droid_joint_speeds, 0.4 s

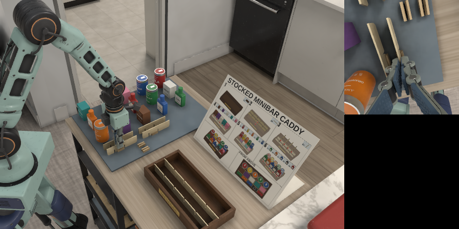R joints -30 25 10 128 -9 28 9, 320 233 929, 0 0 -100, 62 -79 0, 2. Torso joints 418. Base. Camera 541 -671 1909, -1 74 -67, 100 4 2

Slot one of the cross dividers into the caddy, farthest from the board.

[0.10, -0.27, 0.08, -0.04, 0.10, 0.31, -0.12, 1.00, 0.000, 0.000, 0.000, 0.000]
